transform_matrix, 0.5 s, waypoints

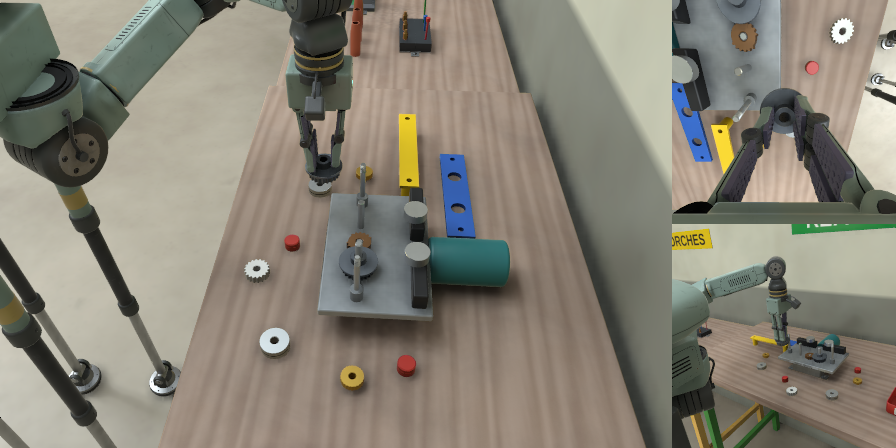R 637 -2 168, 1 0 -100, -100 0 -1, 21. Base. Camera 708 -646 670, -6 70 -71, 100 7 -1
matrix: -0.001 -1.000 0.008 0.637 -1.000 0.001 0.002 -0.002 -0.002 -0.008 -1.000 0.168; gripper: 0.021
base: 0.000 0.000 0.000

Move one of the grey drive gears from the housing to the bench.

matrix: -0.002 -1.000 0.001 0.591 -1.000 0.002 0.001 0.030 -0.001 -0.001 -1.000 0.076; gripper: 0.019
